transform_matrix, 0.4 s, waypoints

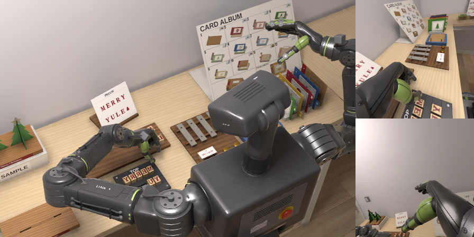R 360 -312 1271, 38 84 -39, 89 -22 40, 96, tips 15 -12 123, 21 106 124, 4 106 125, -13 107 122, -28 104 102. L 445 51 871, -34 -27 -90, -62 78 0, 18, tips 15 -24 124, 15 -70 125, 6 -44 74, -10 -40 66, -21 -39 60. Base. Camera -596 601 2373, 57 -35 -75, -50 -86 2
right matrix: -0.248 0.891 0.381 0.360 0.504 -0.217 0.836 -0.312 0.827 0.400 -0.395 1.271; gripper: 0.096; thumb: 0.015 -0.012 0.123; index: 0.021 0.106 0.124; middle: 0.004 0.106 0.125; ring: -0.013 0.107 0.122; little: -0.028 0.104 0.102
left matrix: -0.703 -0.623 -0.342 0.445 -0.562 0.782 -0.269 0.051 0.435 0.003 -0.900 0.871; gripper: 0.018; thumb: 0.015 -0.024 0.124; index: 0.015 -0.070 0.125; middle: 0.006 -0.044 0.074; ring: -0.010 -0.040 0.066; little: -0.021 -0.039 0.060
base: 0.000 0.000 0.000

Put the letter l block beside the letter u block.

right matrix: -0.248 0.891 0.381 0.360 0.503 -0.218 0.836 -0.312 0.828 0.399 -0.394 1.271
left matrix: -0.373 -0.910 -0.181 0.488 -0.821 0.414 -0.392 0.014 0.432 0.003 -0.902 0.871; thumb: 0.015 -0.025 0.124; index: 0.015 -0.069 0.125
